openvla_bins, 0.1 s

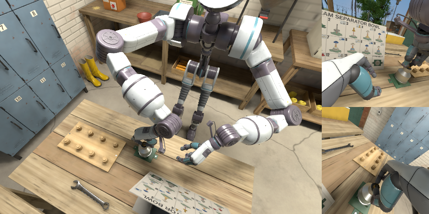R -86 198 836, -2 60 80, -95 -26 17, 5, tips 24 41 132, 26 79 136, 9 55 79. L 109 246 830, -65 19 73, 41 -72 56, 19, tips 21 -30 153, 22 -85 155, 9 -54 93. Base. Camera 899, 2 -61 -79

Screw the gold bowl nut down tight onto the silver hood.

127 128 128 127 110 106 26 128 125 128 128 130 127 128 128 130 128 128 128 128 128 128 41 128 128 128 128 128 128 128 128 128 128 128 128
